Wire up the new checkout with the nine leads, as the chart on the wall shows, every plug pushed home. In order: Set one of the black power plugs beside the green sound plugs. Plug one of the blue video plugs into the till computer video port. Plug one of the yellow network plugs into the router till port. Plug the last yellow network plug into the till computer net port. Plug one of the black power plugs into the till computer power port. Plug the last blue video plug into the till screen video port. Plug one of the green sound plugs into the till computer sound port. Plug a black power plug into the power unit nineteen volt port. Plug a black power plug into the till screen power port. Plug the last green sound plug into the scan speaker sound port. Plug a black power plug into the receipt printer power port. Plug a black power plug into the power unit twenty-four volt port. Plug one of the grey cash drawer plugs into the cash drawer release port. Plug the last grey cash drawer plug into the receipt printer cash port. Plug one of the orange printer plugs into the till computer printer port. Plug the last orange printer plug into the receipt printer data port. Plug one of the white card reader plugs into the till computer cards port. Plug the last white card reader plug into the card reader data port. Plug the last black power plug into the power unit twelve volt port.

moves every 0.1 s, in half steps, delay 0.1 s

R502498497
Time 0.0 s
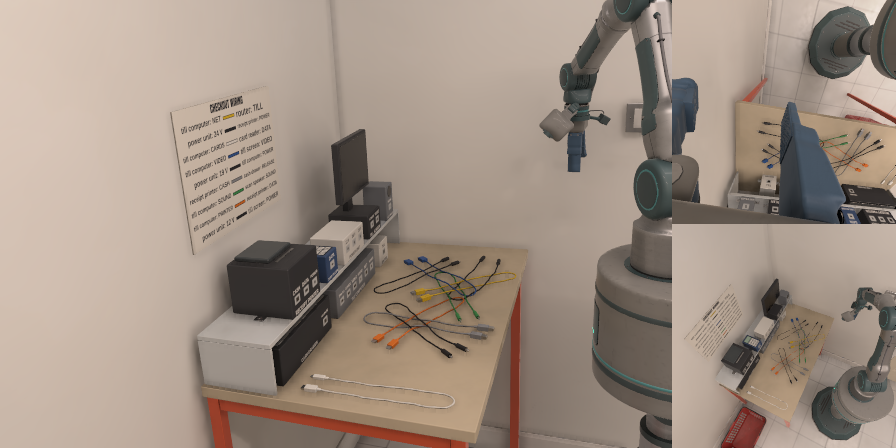C518 R662618681501600500454500411090e667504600

R492498493502500501500
R478496490503500504500
R452496483503502506500
R425496474504502509500
R403498464505502512500
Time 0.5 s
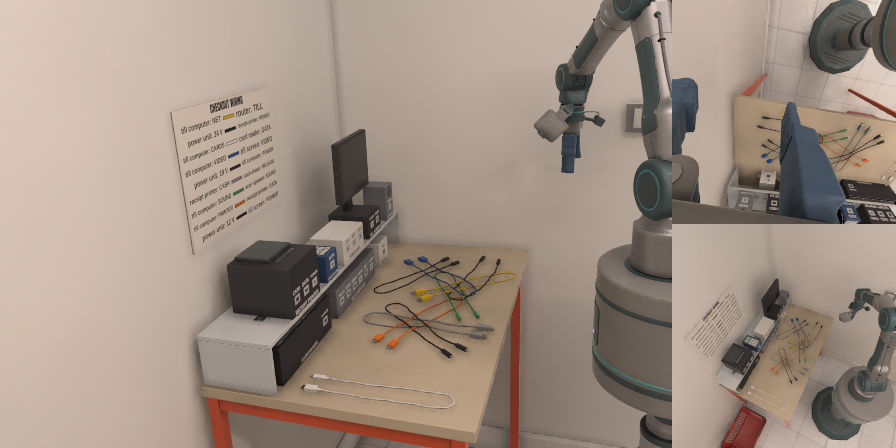C518 R653618679497600502453500412090e665503597

R391496462508502514500
R387496460507504516500
R384496461507504516500
R383498460507504516500
R381498459509502517500
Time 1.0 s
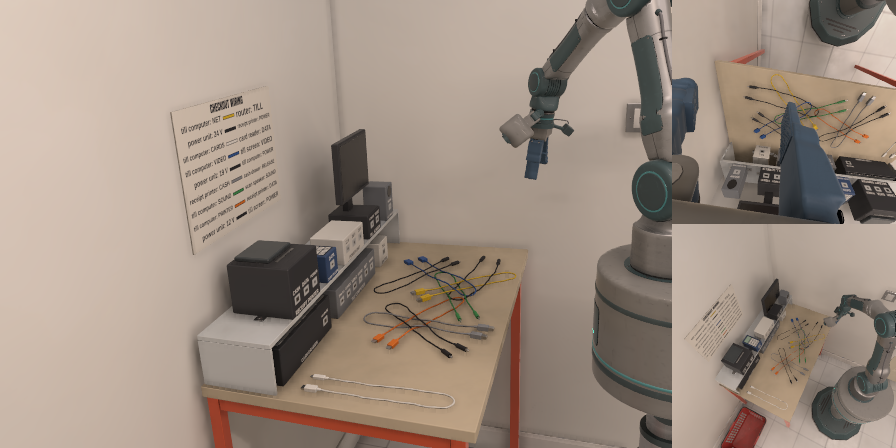C518 R623618670486599509450501413090e659501589

R383496460508502518500
R384494461508502518500
R383496460507502516500
R380496461507502516500
R382496462509504517500
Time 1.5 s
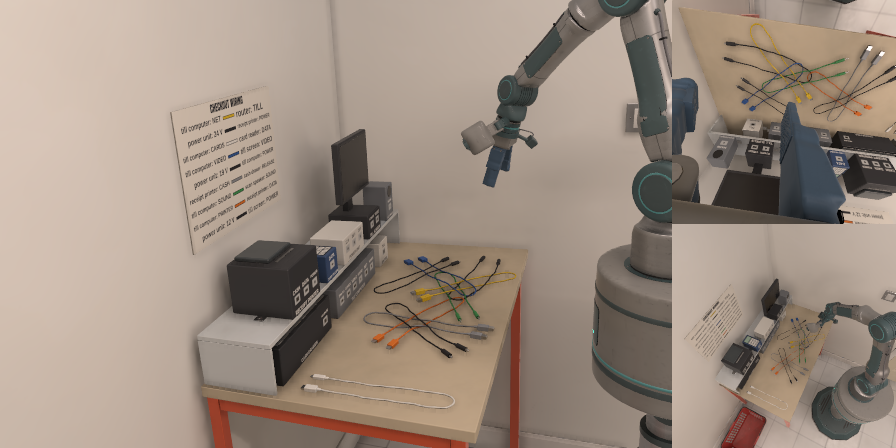C518 R592618660474595517448501415090e652500585

R384496461509504517500
R384496458509502517500
R382496462509502517500
R382496462509502517500
R382494462509502517500
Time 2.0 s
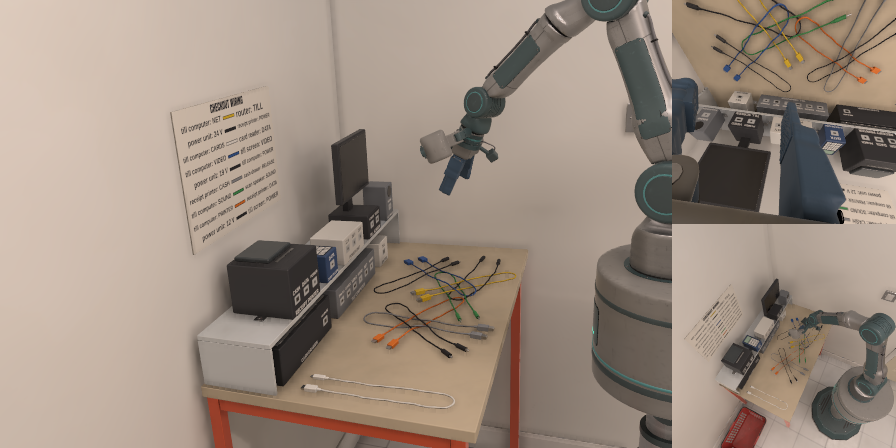C518 R558617650462589526445501417090e642502584

R383496460509502517500
R383496460509502517500
R391498462507502516500
R404500467508502514500
R419506473507502513500
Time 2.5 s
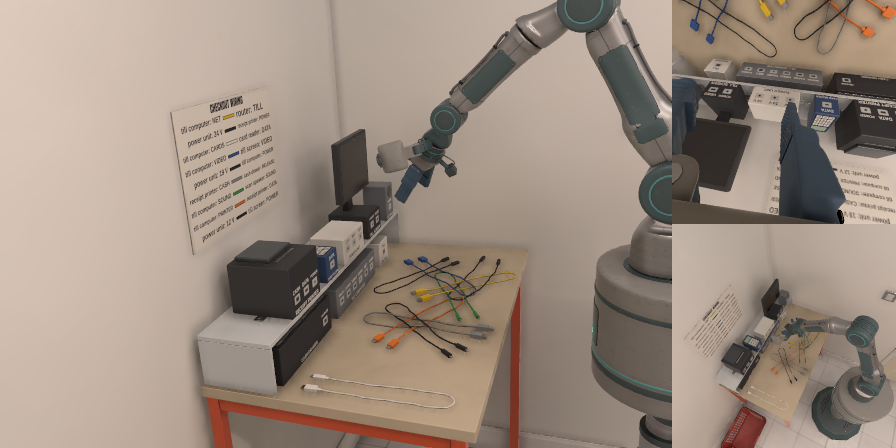C518 R533617642454582533443501418090e629507582

R432512478506502510500
R451522484506502510500
R471530491505500507500
R487536495503500506500
R490536497503500506500
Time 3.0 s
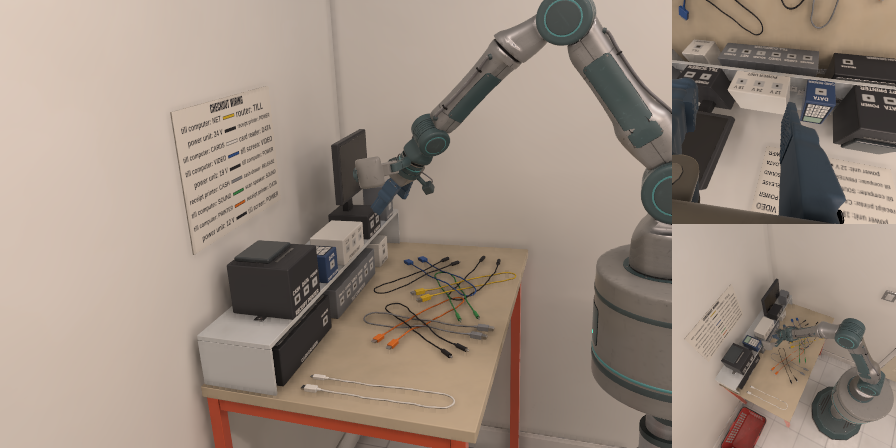C518 R521624638449577537442501419090e619512583

R492536498
R497536498503502504500
R500538500503502504500
R501544498503502504500
R502548501503500504500
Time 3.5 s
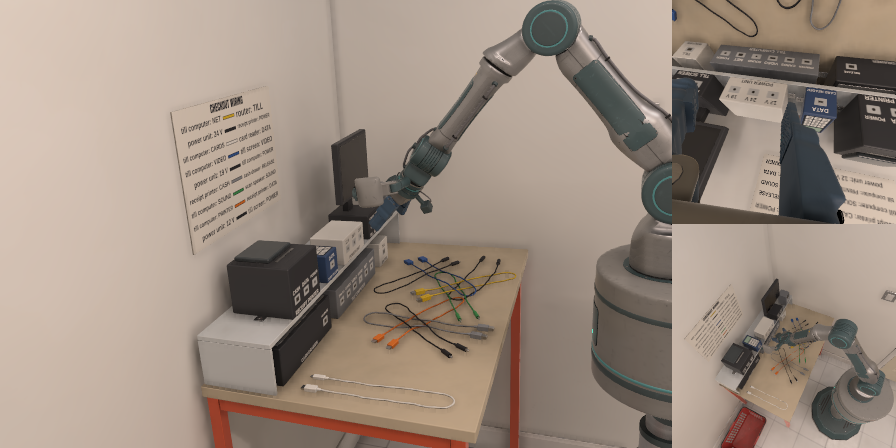C518 R519635638447575539441500419090e613517585

R500552500503500506500
R501554498503500506500
R501560498503502506500
R503560499
R503550499503500504500
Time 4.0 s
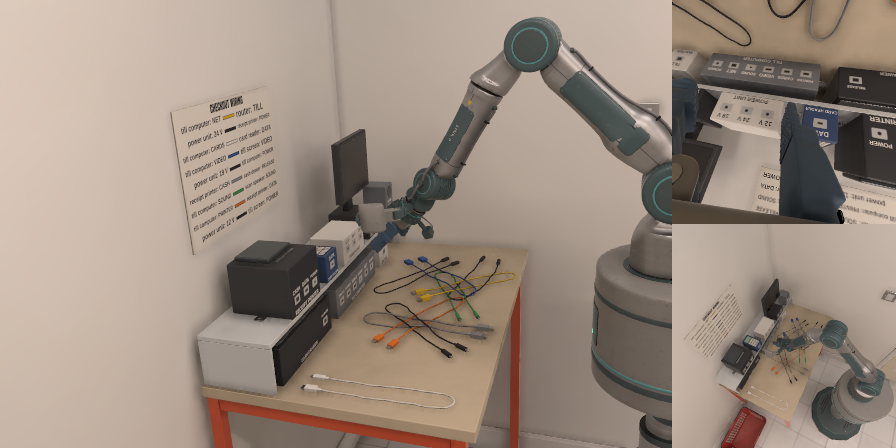C518 R519651638444572541440500420090e604525589

R503532499
R503516499
hold
hold
hold
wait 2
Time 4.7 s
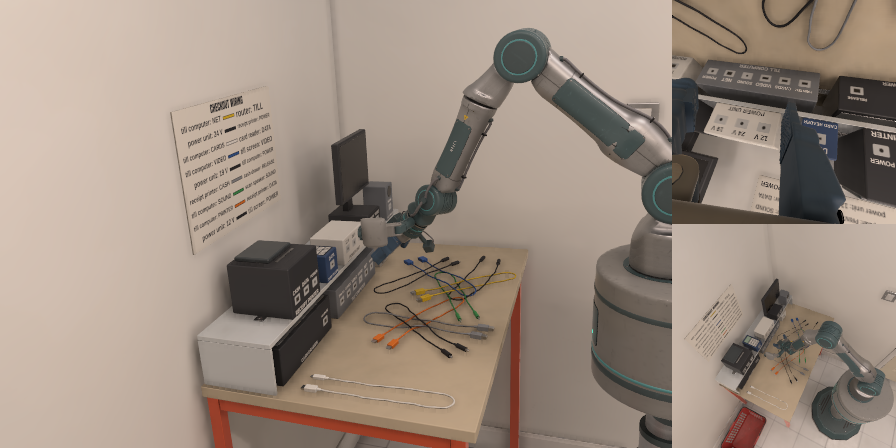C518 R519656638443571542441500420090e601528590

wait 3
R504496500
R505496498
hold
hold
R504496500
R515498506497502496500
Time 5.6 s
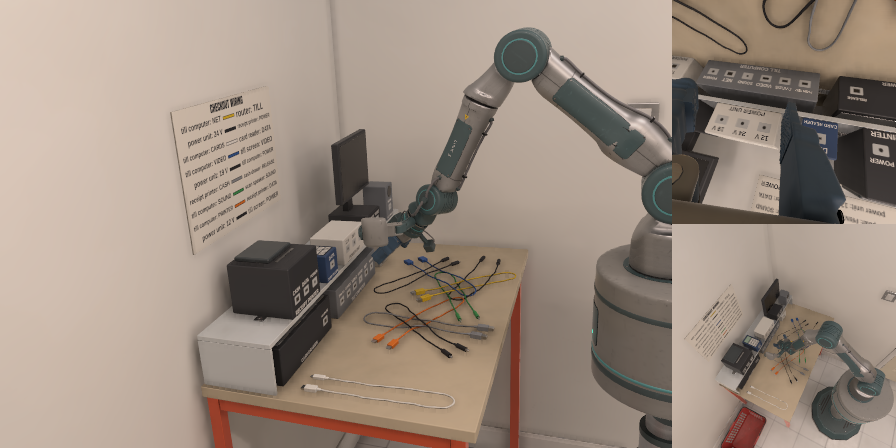C518 R520655638444571542440500420090e602528590

R528498511494502490500
R536500513491502488500
R538500514489500487500
R536502513489500487500
R532502513491500488500
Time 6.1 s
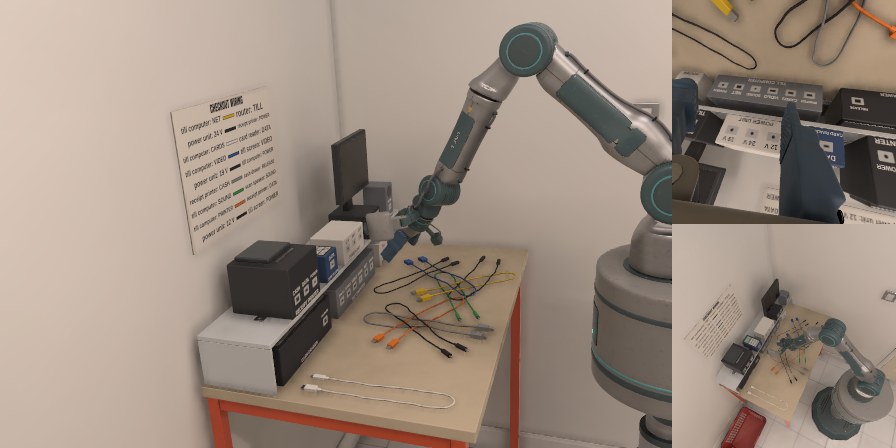C518 R528656641452580536440500420090e606525593

R528504511494502490500
R526504507494502490500
R526506507493500492500
R524506506495500493500
R522506505497500494500
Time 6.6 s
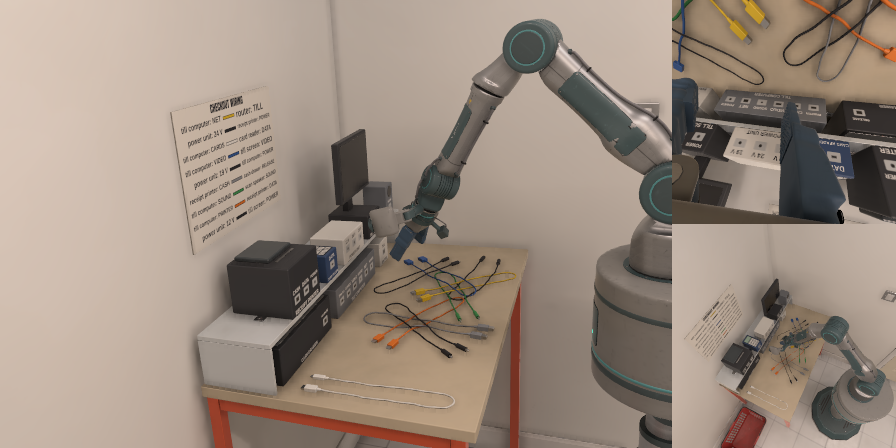C518 R534658644459585532439500421090e608525595

R517504503496500495500
hold
hold
hold
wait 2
R504500497
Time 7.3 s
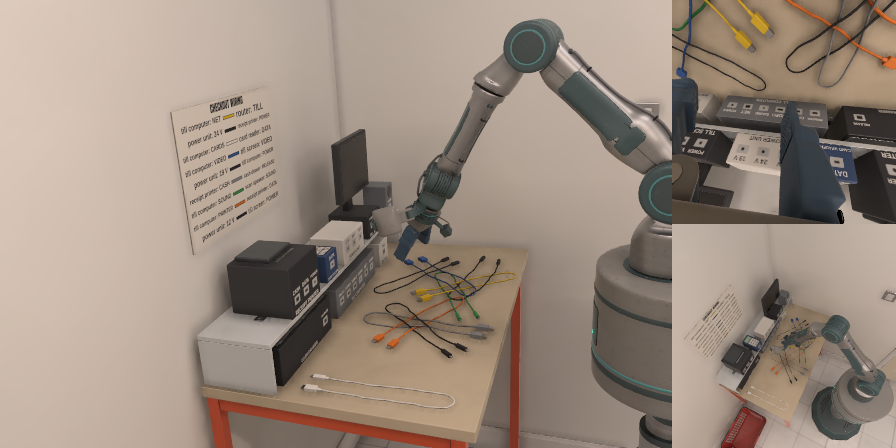C518 R535658644459586531439500421090e609524596

hold
R504500497
hold
hold
hold
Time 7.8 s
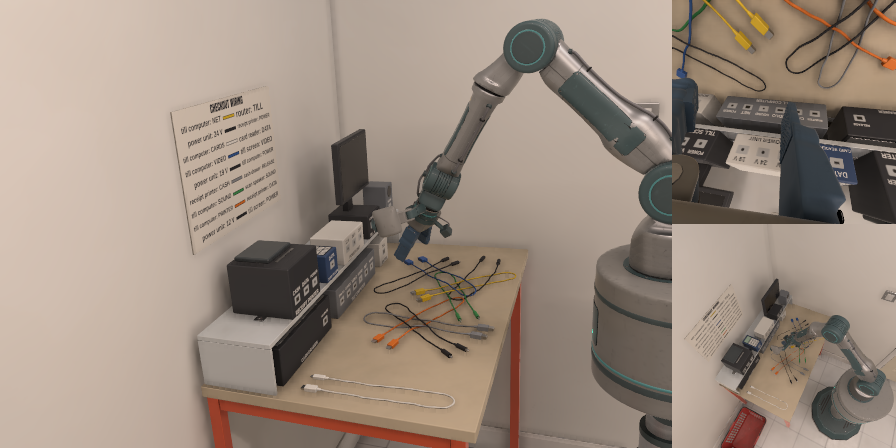C518 R535658644460586531439500421090e609525596

R503500502501502498500
R505500507503502499500
R508500514504502497500
R512502523505504496500
R518504533507506495500
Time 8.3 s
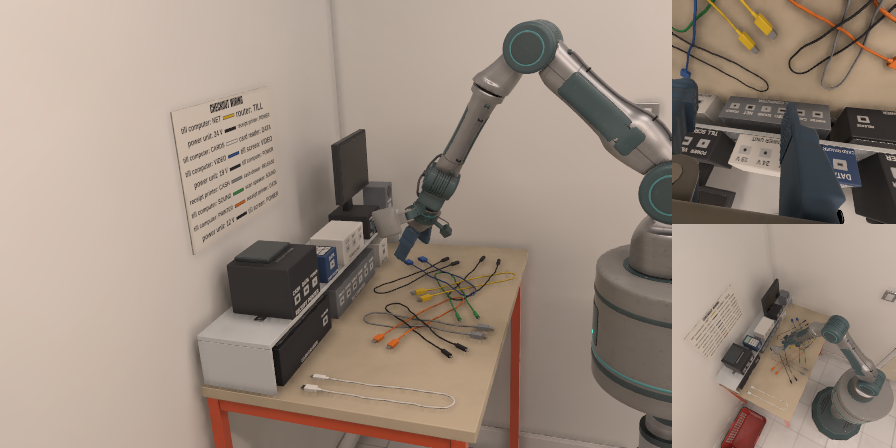C518 R536659647461586533438502421090e608525597

R522506539508506493500
R529508543508506490500
R537512545507508488500
R544516545504510484500
R548518541503510481500
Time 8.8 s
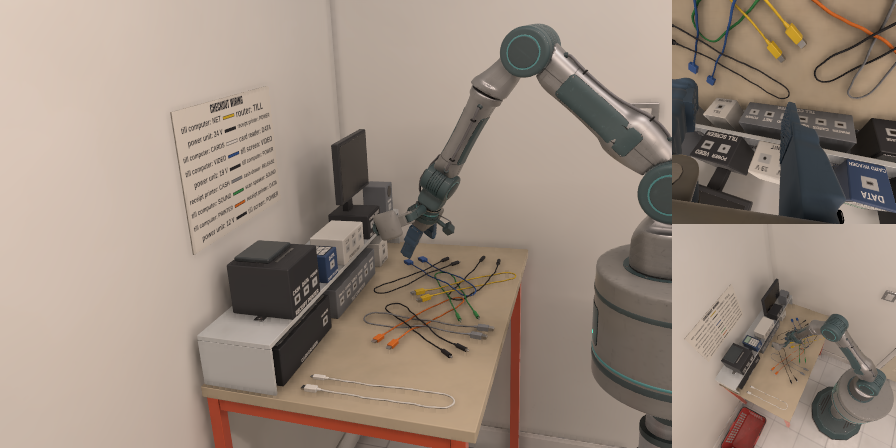C518 R543661658471587540434512426090e608528601

R554522535500508479500
R557524525494506478500
R558526516489506478500
R556528506487506479500
R550530496483504481500
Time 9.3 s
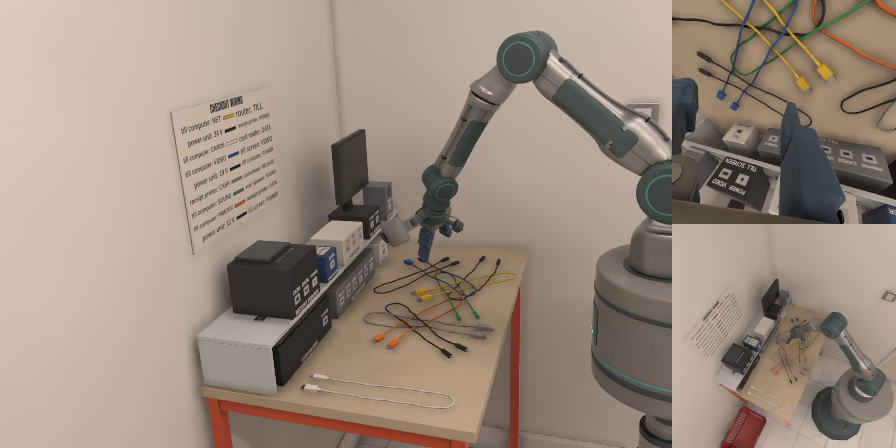C518 R557668665491592537432522430090e608532607

R542528487477500483500
R534526480476498486500
R525524475475498491500
R519520474475498495500
R510514474476498498500
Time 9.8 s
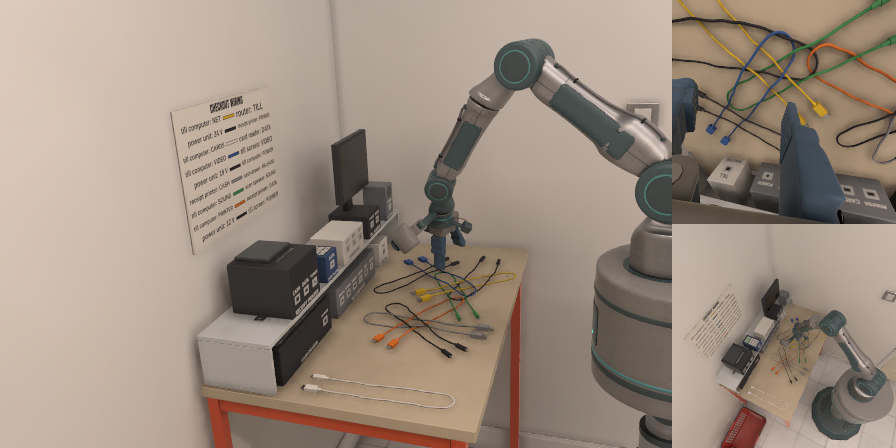C518 R566676661502599516435513425090e608536613

R506510473478496502500
R502508476482496504500
R499504481486498504500
R498502487490498501500
R499500493
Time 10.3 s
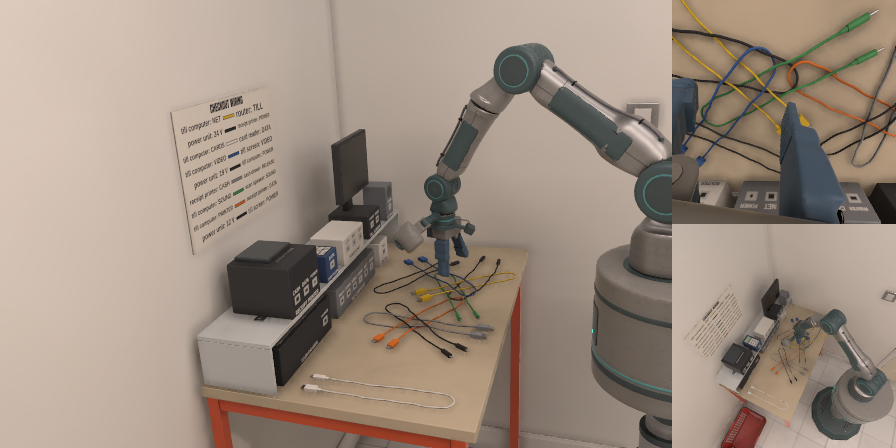C518 R566679656500600502437502423090e609538616

R500498496497500501500
hold
hold
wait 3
R499496497
hold
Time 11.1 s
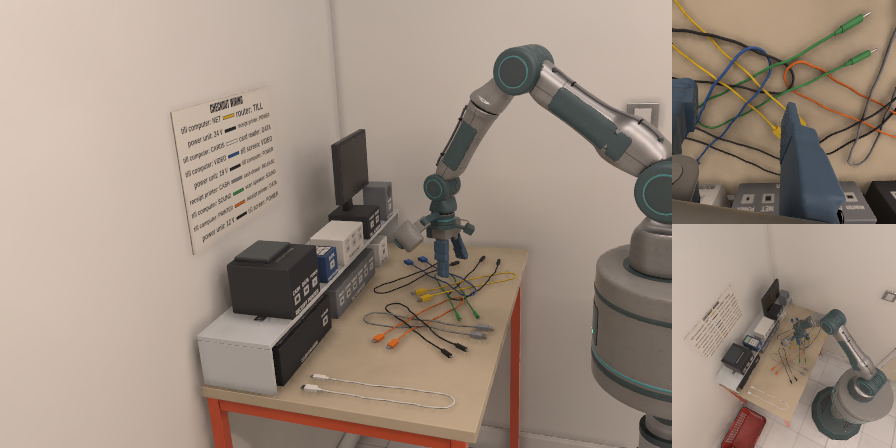C518 R566679656500600500437500423090e609538616

hold
hold
B500497500
B502487500
B504474500
B506460501
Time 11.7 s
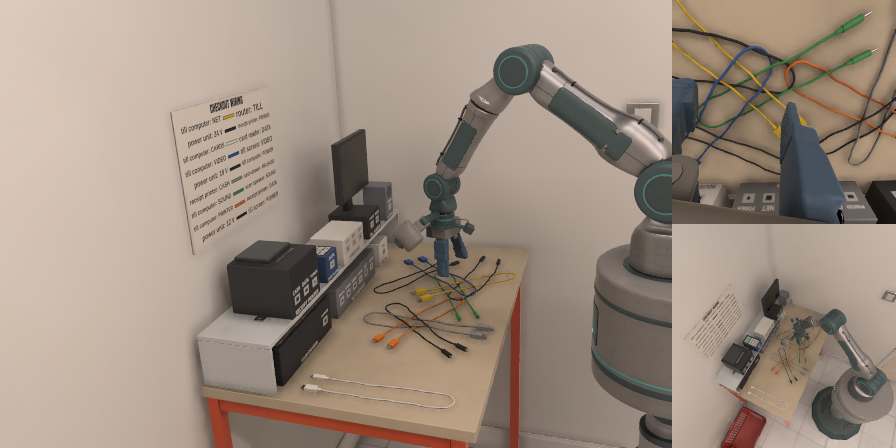C518 R567678658500600500437500423090e611538621

B508450501
B509442501
B509438501
B509437501
B509440501
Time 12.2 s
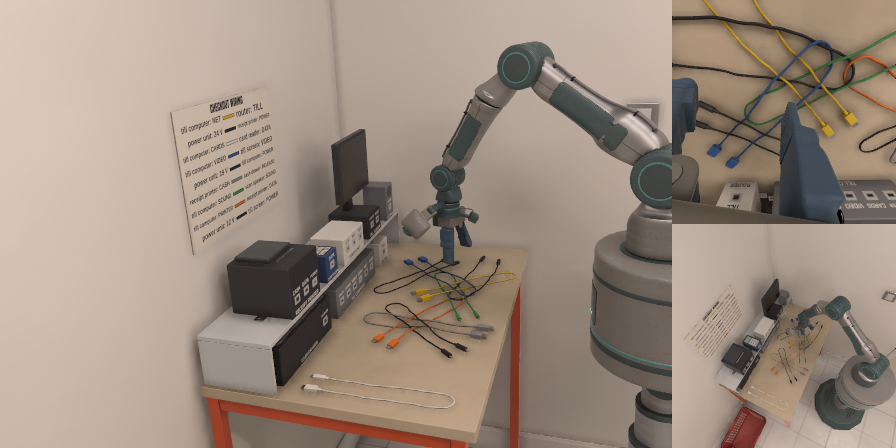C518 R576679685500600500437500422090e620538649

B509446501
B507456500
B505468500
B502482500
hold
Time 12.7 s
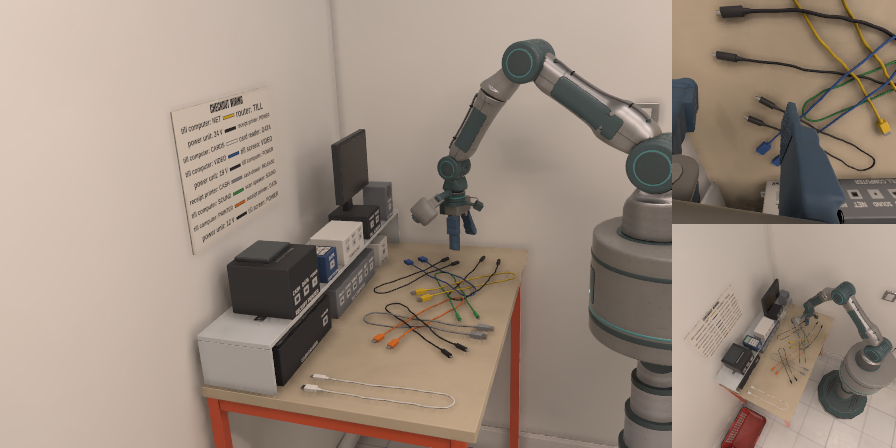C518 R583679708500600500437500422090e627538668

hold
hold
hold
hold
hold
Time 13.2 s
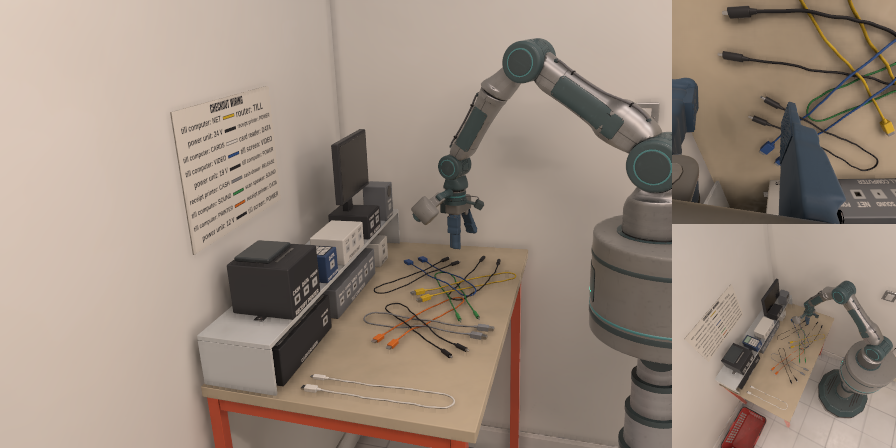C518 R584679708500600500437500422090e627538668

hold
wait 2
R501496498
Re501508498
Re505510496
Re506512494
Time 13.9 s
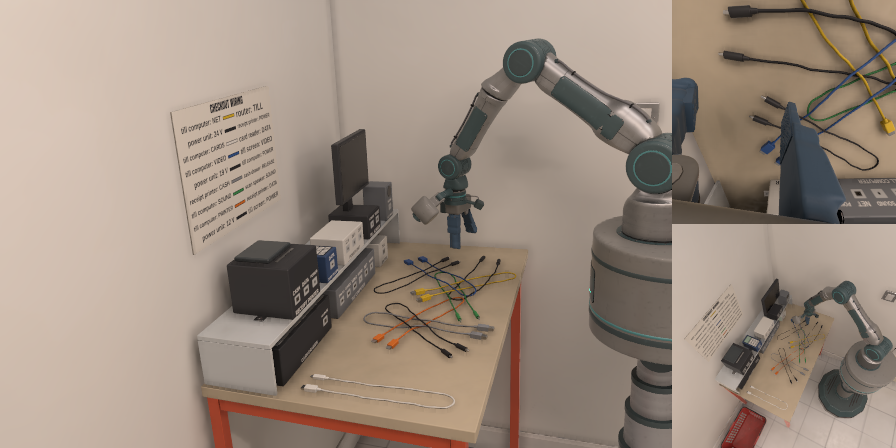C518 R584679708500600500437500422090e627539668

Re506512494
Re507514492
Re508516490
Re510518490
Re510520490
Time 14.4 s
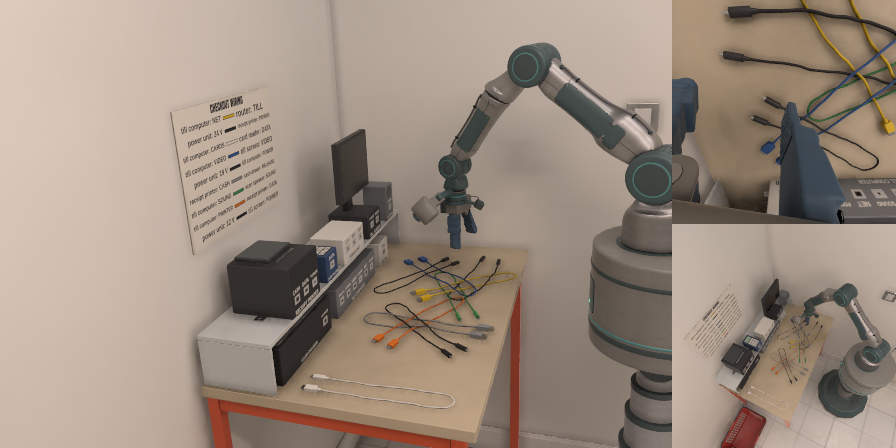C518 R584679708500600500437500422090e630542665

R501496498e511522488
Re511522488
Re511524488
Re511524488
Re511526488
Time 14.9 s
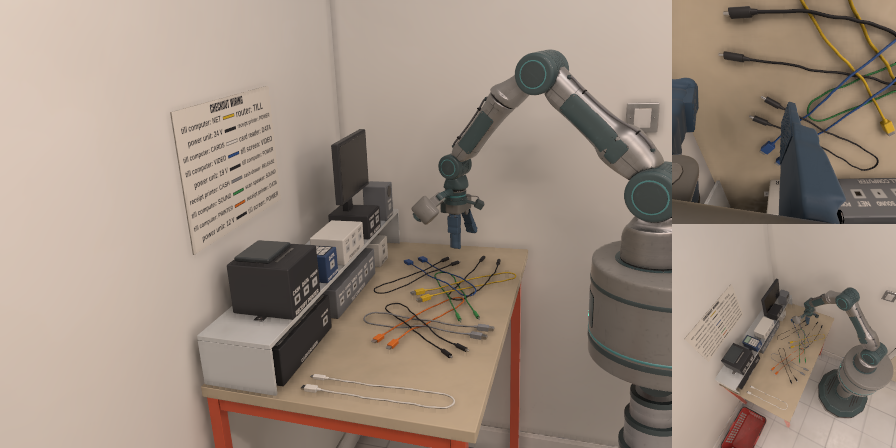C518 R584678708500600500437500422090e634547662

Re511526488
Re511526488
Re511526488
Re510528490
Re510528490
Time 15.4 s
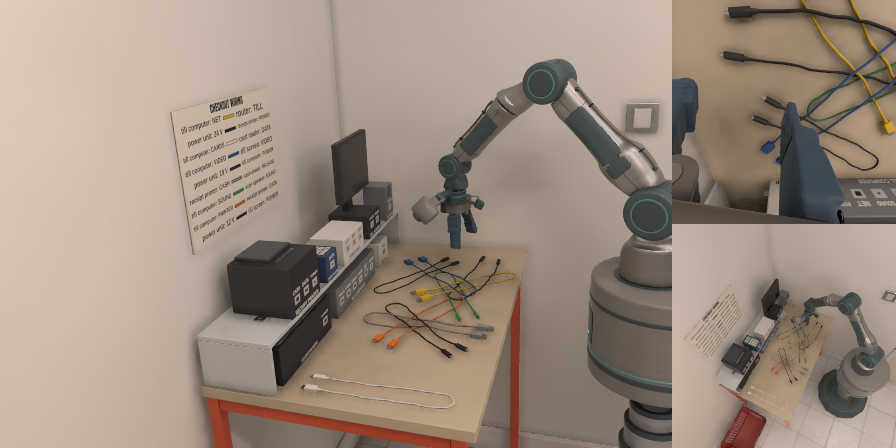C518 R584678708500600500437500422090e638553658

Re510528490
Re510530490
Re510532490
R499498497e510532490
Re510532490
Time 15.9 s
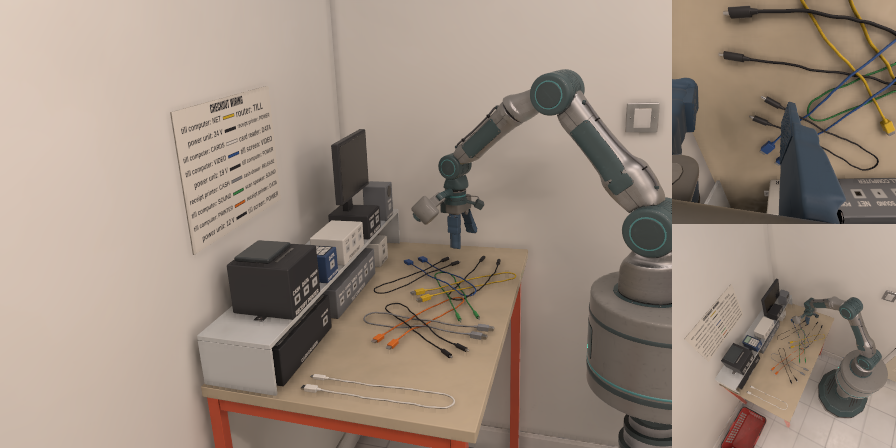C518 R584678708500600500437500422090e642560655

Re509530491
Re506526494
Re504520497
Re501516498
R501500498e501514498
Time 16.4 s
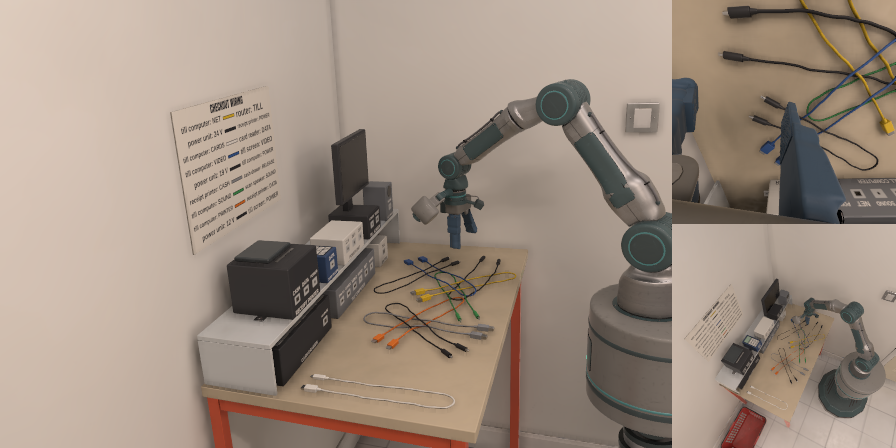C518 R583678708500600500437500422090e644565652

Re500512500
hold
hold
hold
hold
R501498498499506502460
